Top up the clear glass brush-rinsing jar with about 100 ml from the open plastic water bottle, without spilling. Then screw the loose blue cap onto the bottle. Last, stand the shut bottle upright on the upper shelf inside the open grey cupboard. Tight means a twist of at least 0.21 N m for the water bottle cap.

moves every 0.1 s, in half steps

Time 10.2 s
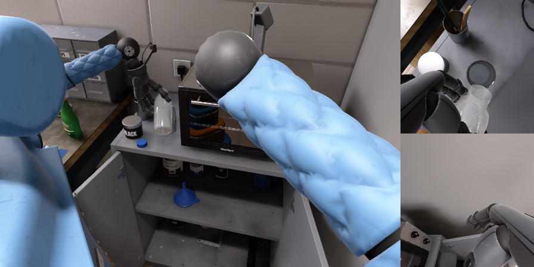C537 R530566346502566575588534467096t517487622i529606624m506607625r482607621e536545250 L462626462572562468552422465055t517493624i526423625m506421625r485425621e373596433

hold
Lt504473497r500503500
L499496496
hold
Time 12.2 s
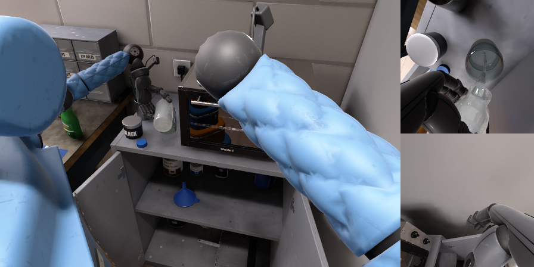C537 R530566347502566575588534467096t517487622i529606624m506607625r482607621e536545250 L463630462575535443545411504055t517493624i526423625m506421625r485425621e384604434

hold
hold
hold
hold
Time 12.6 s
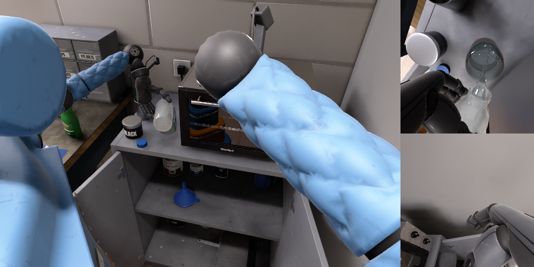C537 R530566346502566575588534467096t517487622i529606624m506607625r482607621e536545250 L463630461575534443544411505055t517493624i526423625m506421625r485425621e384604434

hold
hold
hold
hold
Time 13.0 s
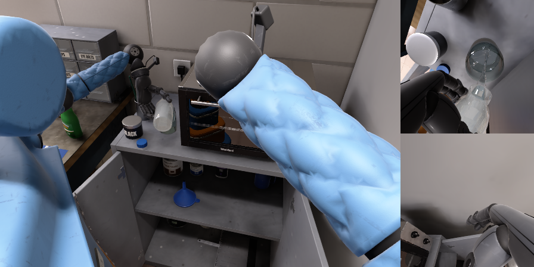C537 R530566346502566575588534467096t517487622i529606624m506607625r482607621e536545250 L463630462575534443544411504055t517493624i526423625m506421625r485425621e384604434

hold
hold
hold
L498496498496500499500
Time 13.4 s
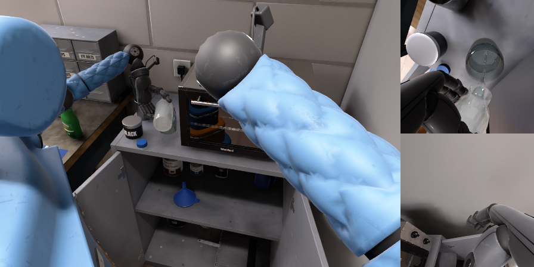C537 R530566346502566575588534467096t517487622i529606624m506607625r482607621e536545250 L463630462575534443544411504055t517493624i526423625m506421625r485425621e384604434

L498496498492498499500e509496503
L500496498494498499500
hold
hold
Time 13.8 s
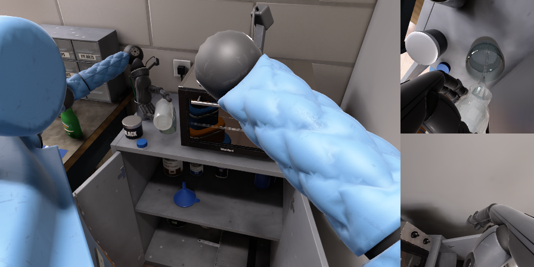C537 R530566347502566575588534467096t517487622i529606624m506607625r482607621e536545250 L463630462576531443544410509055t517493624i526423625m506421625r485425621e385604434

hold
hold
hold
hold
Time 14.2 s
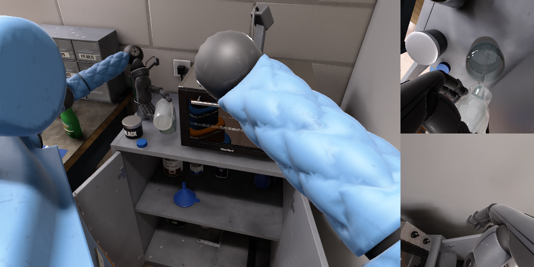C537 R530566346502566575588534467096t517487622i529606624m506607625r482607621e536545250 L463630462576531443544410509055t517493624i526423625m506421625r485425621e385604434

hold
hold
hold
hold
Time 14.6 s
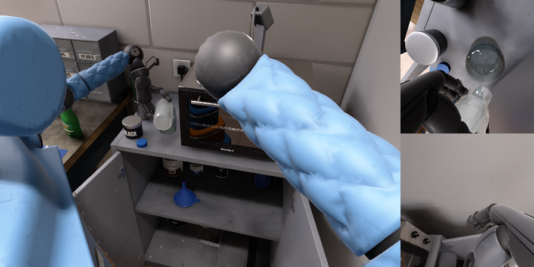C537 R530566346502566575588534467096t517487622i529606624m506607625r482607621e536545250 L463630462576531443544411509055t517493624i526423625m506421625r485425621e385604434

hold
hold
hold
hold
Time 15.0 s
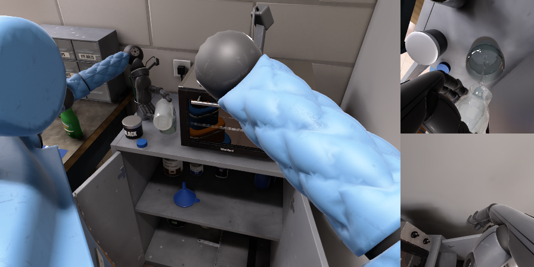C537 R530566346502566575588534467096t517487622i529606624m506607625r482607621e536545250 L463630462576531443544411509055t517493624i526423625m506421625r485425621e385604434

hold
L499496496506500501500
L499496494514500501500e484488501
L499498492521500502500
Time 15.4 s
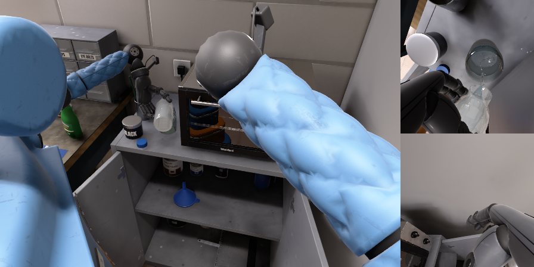C537 R530566347502566575588534467096t517487622i529606624m506607625r482607621e536545250 L463630462575536445545411502055t517493624i526423625m506421625r485425621e383602434

L497498492527500501500
L499494494531500501500
L499486494533500502500
L499480494533500502500
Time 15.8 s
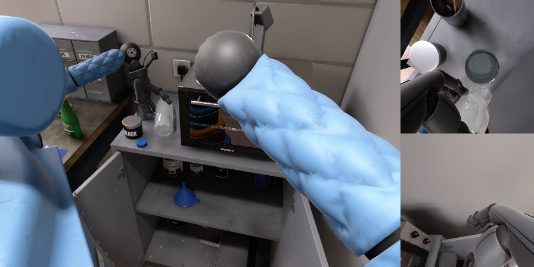C537 R530566346502566575588534467096t517487622i529606624m506607625r482607621e536545250 L463630461574550455546413480055t517493624i526423625m506421625r485425621e376598433

L499478496533500500500
L499478494531500501500
L499480492527500501500
L499488492518500501500
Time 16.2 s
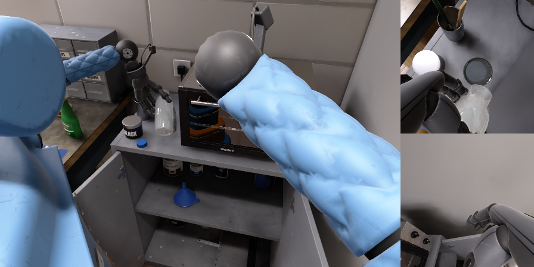C537 R530566346502566575588534467096t517487622i529606624m506607625r482607621e536545250 L463626461574559468547420462055t517493624i526423625m506421625r485425621e370593433

L499496492510500500500
hold
hold
L497498496500500500500
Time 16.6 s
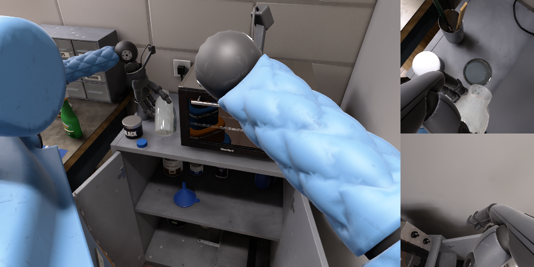C537 R530566347502566575588534467096t517487622i529606624m506607625r482607621e536545250 L463627461574560469547421459055t517493624i526423625m506421625r485425621e369592433

hold
hold
hold
hold
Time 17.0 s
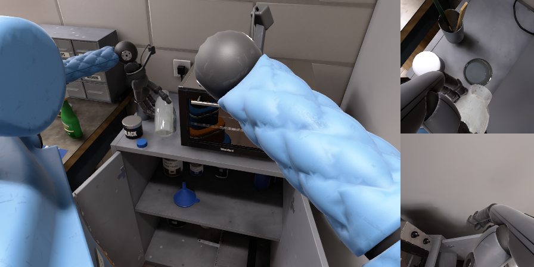C537 R530566346502566575588534467096t517487622i529606624m506607625r482607621e536545250 L463627461574560469547422459055t517493624i526423625m506421625r485425621e369592433

hold
hold
hold
hold
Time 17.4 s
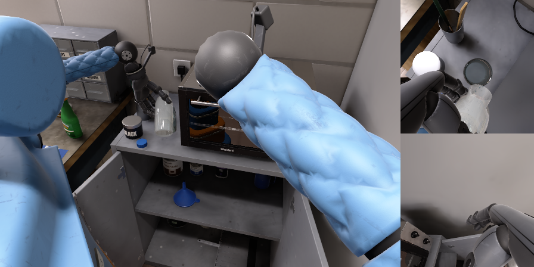C537 R530566346502566575588534467096t517487622i529606624m506607625r482607621e536545250 L463627461574560469547422459055t517493624i526423625m506421625r485425621e369592433

hold
hold
hold
hold
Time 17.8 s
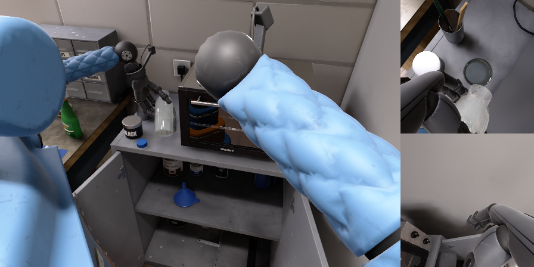C537 R530566346502566575588534467096t517487622i529606624m506607625r482607621e536545250 L463627461574560469547422459055t517493624i526423625m506421625r485425621e369592433

hold
R500508498502496502500t500504501i500496501m500495500r500495500 L496498489504502499500
R502520498505488503500 L493500475508506501500
R504538497509480504500i500496501m500495500r500495500 L490504455513510502500
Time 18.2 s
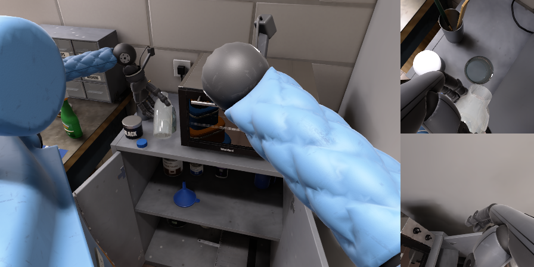C537 R530569347497564577589536474095t517491623i529602625m506603625r482602621e537548249 L462627457573562470546424454055t517493624i526423625m506421625r485425621e367589432

R508556499513472506500t500504501i500497500m500499500r500496500 L487508439517516503500
R510570500516464507500t500510502i500495501m500499500 L493512428521520502500
R511580502518460509500t500503500i500498500m500498500 L502516422524520500500
R511584504518460509500t500506501i500498501 L518520422524522496500
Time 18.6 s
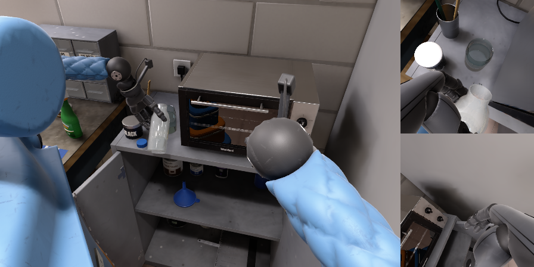C537 R532586348471554579590543504086t517497624i528598625m506601625r483599621e541565237 L462632441568567471538434436055t517493624i526423625m506421625r485425621e361579430

R509584506519460507500t500497499i500501499m500498500 L533522425521522494500
R505584507523462504500e494572456 L544526429521520494500
R501586508527468501500i500501499e491568463 L551524432521520492500
R497584509534474496500e489572472 L555524431521520490500
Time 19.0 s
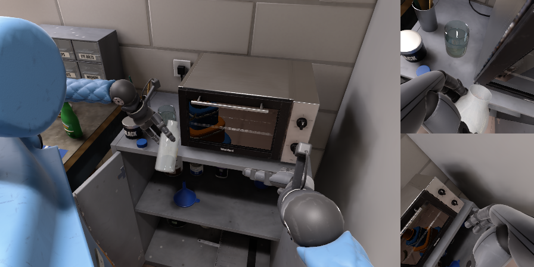C537 R532605351449538577584541536088t517495623i528599624m506600625r483599621e540582228 L472638426567569471523444420055t517493624i526423625m506421625r485425621e368596431

R493584507537478491500 L555524431521520492500
R489586506541482489500 L553524432521520492500
R489586508542484486500 L553524432523518490500
R485584509538486487500 L552522430523518490500
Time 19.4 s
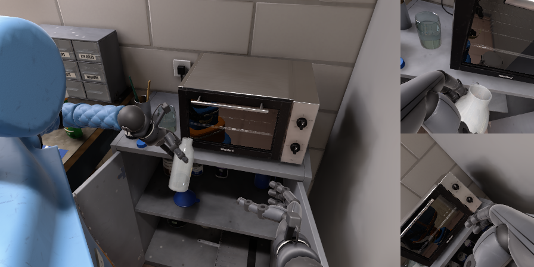C537 R530624353440520578580519557088t517495623i528599624m506599625r483599621e536600224 L485644411567569473507458410055t517493624i526423625m506421625r485425621e382616428

R481582509532488488500 L550520430524518488500
R477580508525496490500 L548518426526516485500
R473578509517504491500 L545514425525514483500
R469576508504512491500 L545512425525514483500e554550462
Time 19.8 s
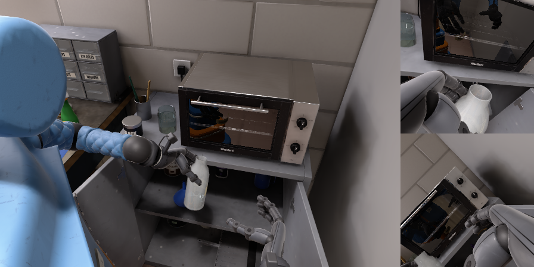C537 R525642355440512579580502560088t517495623i528599624m506599625r483599621e527621227 L496648394571566478492477403055t517493624i526423625m506421625r485425621e395631421

R467572508497516492500 L544512427525512483500e550544461
R469564506495518495500e406600507 L539508436525512483500e544538462
R472556505495516495500e402588509 L533508443522510486500e534530465
R478542504495512495500e425560511 L523506459514508489500e526520475
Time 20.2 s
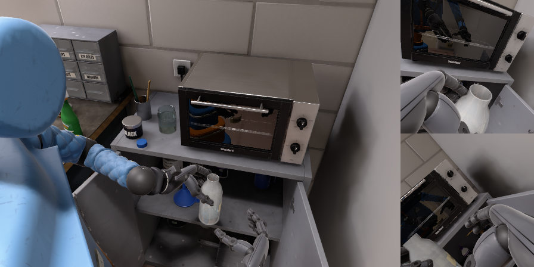C537 R519656357451518585587501550088t517495623i528599624m506599625r483599621e508643228 L505651381577562483482496402055t517493624i526423625m506421625r485425621e404639412

R486526502497508496500e451534509 L515502473509506492500e516510485
R492512501e475516507 L508500486
Re494504503 L501496496502500498500
hold
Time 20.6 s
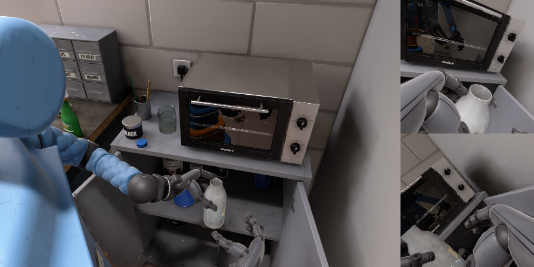C537 R518659357453519586588500548088t517495623i528599624m506599625r483599621e501647229 L507651378578560484480499402055t517493624i526423625m506421625r485425621e407641410

hold
R498496498
hold
R498496498 L496498501
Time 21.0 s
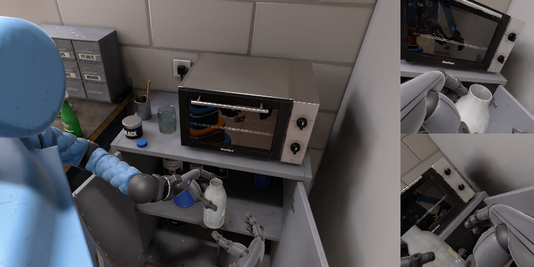C537 R518658357453519586588500548088t517495623i528599624m506599625r483599621e501647229 L507651379578560484480499402055t517493624i526423625m506421625r485425621e406641410

R496494499 L496500503
hold
hold
hold
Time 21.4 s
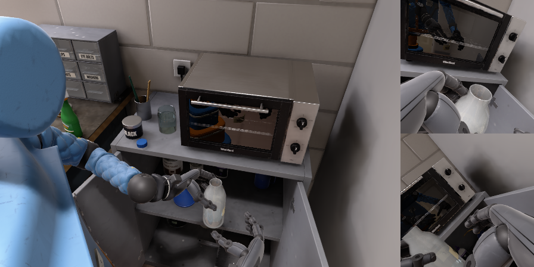C537 R518658357453519586588500548088t517495623i528599624m506599625r483599621e501648229 L507651379578560484480499402055t517493624i526423625m506421625r485425621e406641410

R495500505t500502500i500498500r500498500
R488502514m500498500
R483506527
R478512536m500498500
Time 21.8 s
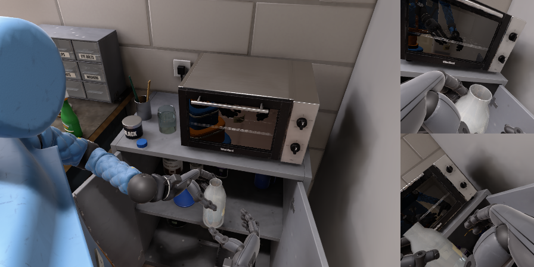C537 R515659362453519586588500548084t517497623i528597624m506598625r483597621e499650233 L507651379578560484480499402055t517493624i526423625m506421625r485425621e406641410

R474514545498502500500
R470514550498502502500t500503500i500497500m500497500r500498500
R472512546t500505501i500496501m500499500r500497500e466520551
R477510541t500512501i499492501m500497500e468516546
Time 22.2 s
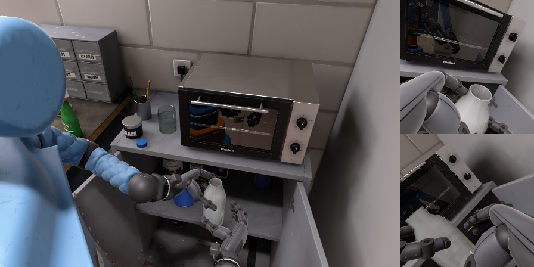C537 R510663372453519586588501547078t517500624i528594625m506596625r483595621e491655243 L507651379578560484480499402055t517493624i526423625m506421625r485425621e406641410

R481506532t499500500i500499500e474512537
R484504523e481508528
R488502514t500495499e487504519
R493500507e494502513
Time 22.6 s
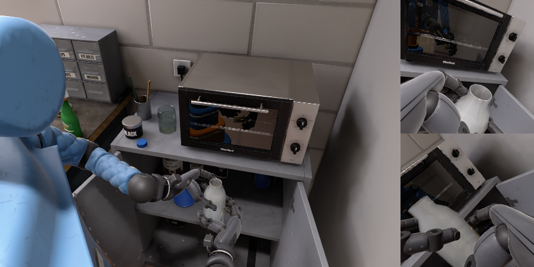C537 R507664377454519587588501547077t517500624i528593625m506594625r483594621e487657250 L507651379578560484480499402055t517493624i526423625m506421625r485425621e406641410

R496498503e499500506
Re503500504
hold
Rt500504500i500497500m500497500r500497500
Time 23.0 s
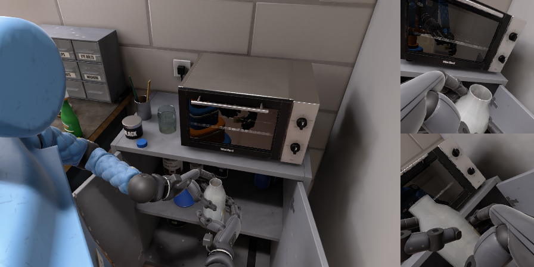C537 R507664378454519587588501547077t517500623i528593625m506594625r483594621e486657250 L507651379578560484480499402055t517493624i526423625m506421625r485425621e406641410

R500496498t500506500i499494500m500495500r500495500
Rt500506500m500495500
Rt500506500i499494500m500495500r500495500
Rt500506500i499494500m500495500r500495500
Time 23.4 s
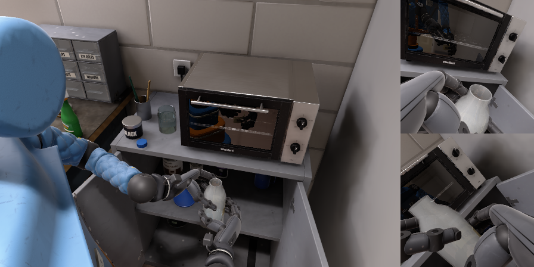C537 R507664378454519587588501547064t517507623i527586625m506588625r484588621e486657250 L507651379578560484480499402055t517493624i526423625m506421625r485425621e406641410

Rt500505500m500495500r500495500
Rt500501500i500495500m500495500r500495500
Ri500499500m500495500r500495500
Rt500505500i500498500m500499500r501494500
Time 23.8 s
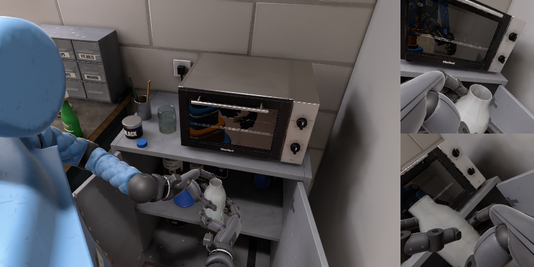C537 R507664378454519587588501547059t517507623i527583625m506583625r484583621e486657250 L507651379578560483480499402055t517493624i526423625m506422625r485425621e406641410

Rt501516499i499493499m500498499
Rt501527497i499487499m500495499r500497500
Rt501529496i499486499m500494499
Rt502529495i499485498m500492499r500496499
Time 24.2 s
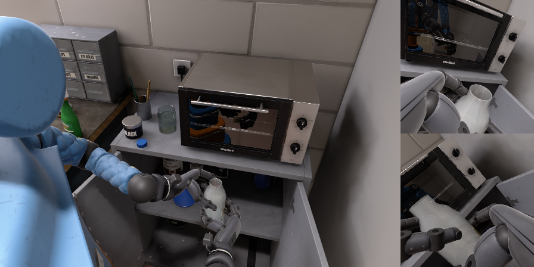C537 R507664378454519587588501547055t516511623i527581625m506583624r484583621e486657250 L507651379578560483480499402054t517493624i526423625m506422625r485425621e406641410

Ri499485498
hold
Rm500492499
hold
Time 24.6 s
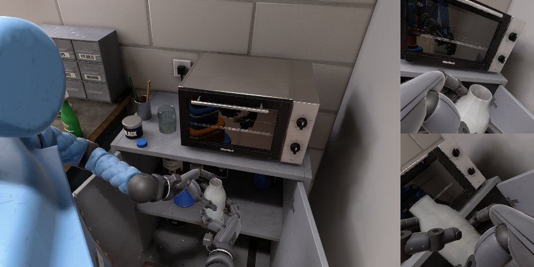C537 R507664378453519586588501547054t517511623i527581624m506583624r484582621e487657250 L507651379578560483480499402054t517493624i526423625m506422625r485425621e406641410

hold
hold
R500498498
hold
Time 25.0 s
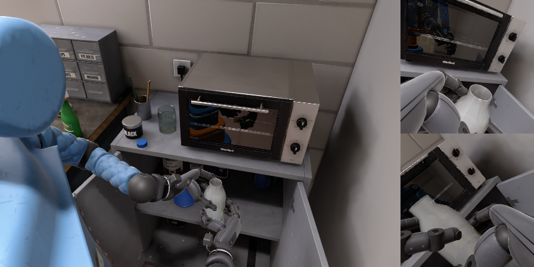C537 R507664378453519586588501547054t517511623i527581624m506583624r484582621e487657250 L507651379578560483480499402054t517493624i526423625m506422625r485425621e406641410

hold
Lt501485499i499508499m500506499r500502500
Lt500499500i500501500m500501500r500501500
Lt500501500i500499500m500499500r500499500
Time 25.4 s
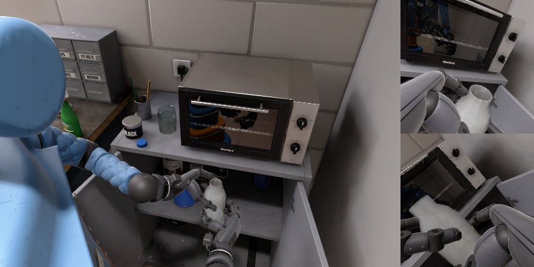C537 R507664378454519587588501547055t517511623i527581624m506583624r484582621e487657250 L507651379578560484480499402057t517495623i526422625m506421625r485425621e406641410

R500498498 Lt500501500i500498500m500498500r500498500
Lt500501500i500498500m500498500r500497500
Lt500501500i500498500m500497500r500497500
Lt500506500i501488500m500490500r499487500
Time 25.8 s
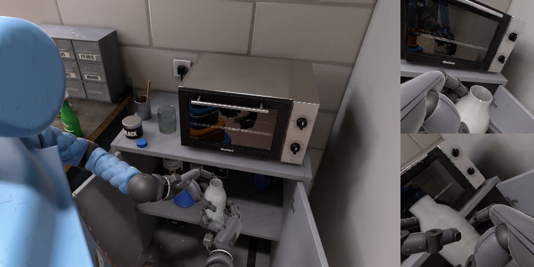C537 R507665378454519587588501547055t517511623i527581624m506583624r484582621e487657250 L507651379578560483480499402062t516497623i527420625m506418625r485422621e406641410

Lt500511500i502483500m500485500r498482500
Lt500509500m500487499r499484500
Lt500503500r499491500
Lt501497500
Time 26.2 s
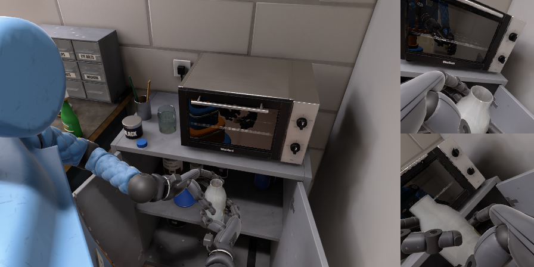C537 R507664378454519587588501547055t517511623i527581624m506583624r484582621e487657250 L507651379578560484480499402086t516506624i528403625m506404624r483404621e406641410

Lm500499500
L496496499
L488490502
L478486504500502502500
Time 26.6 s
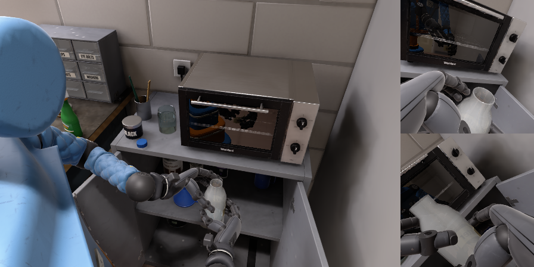C537 R507664378454519587588501547055t517511623i527581624m506583624r484582621e487657250 L505650380578560483480499402084t517503624i528403625m506403624r483403621e405640411

L469484508501504504500
L460492515499510506500
L451510523498518511500
L448528530497526517500e429432557
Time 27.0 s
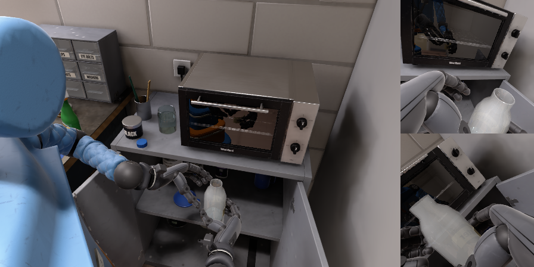C537 R507664378454519587588501547055t517511623i527581624m506583624r484582621e487657250 L495652383571565475470496405084t517503624i528403625m506403625r483403621e395634417

L450540537498534523500
L451536545503536526500
L450520552507534529500
L450500560513532528500t500494500i500505500m500506500r500505500
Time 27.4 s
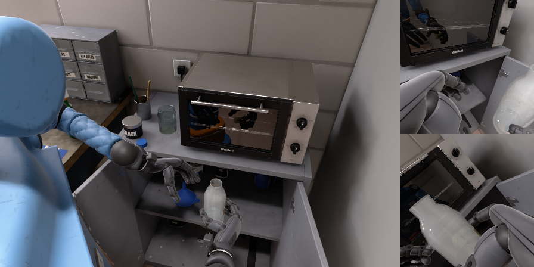C537 R507664378454519587588501547055t517511623i527581624m506583624r484582621e487657250 L484659394548579461447490416084t517503624i528403625m506403625r483403621e381615429

L449482566517530527500t500489500i499510500m500511500r501511500
L447470568521528529500t500488500i499511500m500512500r501511500
L447468568523528528500t500498500i500501500m500501500r500505500
L447468568523528528500t500489500i500505500m500503500r500503500
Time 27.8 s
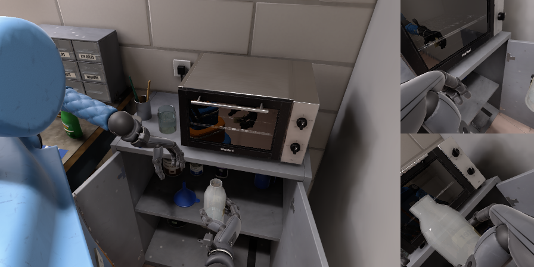C537 R507664378454519587588501547055t517511623i527581624m506583624r484582621e487657250 L471653410522592468432490427065t517493624i527412625m506413625r484414621e371595433

L447468568522528531500t500498500i500503500m500502500
L447468568521528529500t500492500i500505500m500504500
L447470568522528522500t500502500i500500499
L447470568521528517500i500500499
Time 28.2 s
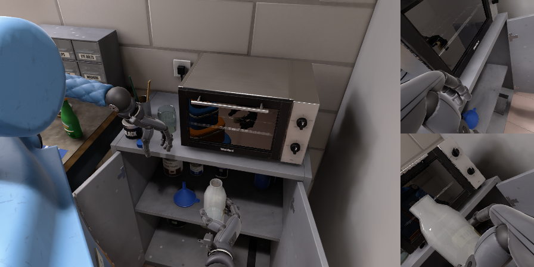C537 R507664378454519587588501547055t517511623i527581624m506583624r484582621e487657250 L458647427498598482420487441056t517488624i527416625m506416625r484415621e364584431

L448470572518528509500
L448470574516526501500
Rt504528495r500496500 L448472574513524496500i500500501
L452478572511524494500
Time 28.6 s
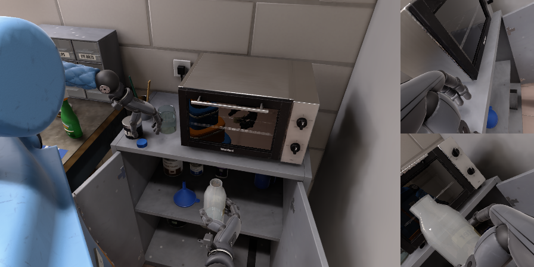C537 R507664378454519587588501547055t517511623i527581624m506583624r484582621e487657250 L447641445495600493410493457058t517490624i527416625m506416625r484415621e354573426

L457486565511522492500e472476479
L464498551509518494500
L474508537508512497500
L485516519506508497500
